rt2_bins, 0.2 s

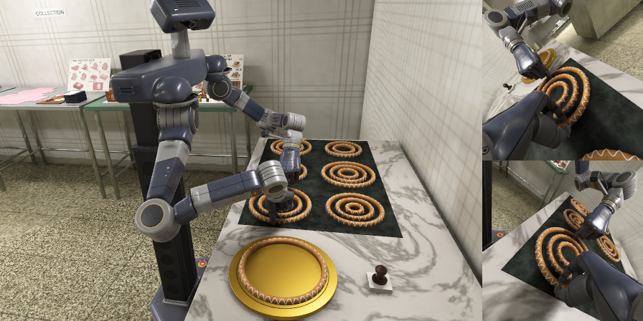R 360 -222 19, -1 0 -100, 7 100 0, 1, tips 16 35 124, 16 59 126, 7 44 64, -10 42 57, -22 41 52. L 373 -28 19, 0 0 -100, 7 100 0, 2, tips 15 -35 124, 16 -58 126, 6 -45 64, -10 -42 57, -22 -41 52. Base. Camera 458 -1044 617, -21 88 -43, 98 20 -5

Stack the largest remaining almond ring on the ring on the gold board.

0 128 126 136 128 128 128 255 128 128 128 128 128 128 128 128 128 128 128 128 128 128 128 128 126 136 128 128 128 255 128 128 128 128 128 128 128 128 128 128 128 128 128 128 128 128 128 128
